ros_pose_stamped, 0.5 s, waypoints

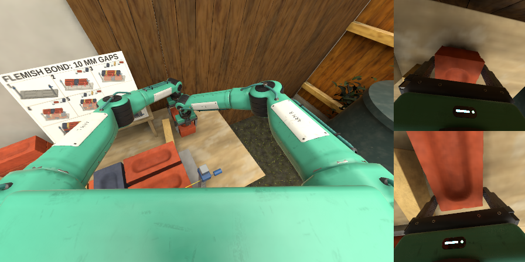R 614 57 53, 0 0 -100, 41 -91 0, 110. L 762 121 50, 0 0 -100, 40 -92 0, 110. Base. Head -1 56. Camera 128 0 736, 56 -1 -83, -1 -100 0
right_pose: {position: {x: 0.6144, y: 0.0575, z: 0.0527}, orientation: {x: -0.978, y: -0.208, z: 0.001, w: 0.002}}
right_gripper: {position: 0.1100}
left_pose: {position: {x: 0.7616, y: 0.1207, z: 0.0504}, orientation: {x: 0.979, y: 0.206, z: -0.001, w: 0.000}}
left_gripper: {position: 0.1096}
base: {forward: 0.0000, left: 0.0000, turn_left: 0.000}
head: {pan: -0.014, tilt: 0.976}

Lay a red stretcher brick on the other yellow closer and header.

right_pose: {position: {x: 0.6142, y: 0.0578, z: 0.0525}, orientation: {x: -0.978, y: -0.208, z: 0.001, w: 0.001}}
right_gripper: {position: 0.0924}
left_pose: {position: {x: 0.7610, y: 0.1213, z: 0.0503}, orientation: {x: 0.979, y: 0.206, z: -0.001, w: 0.000}}
left_gripper: {position: 0.0924}
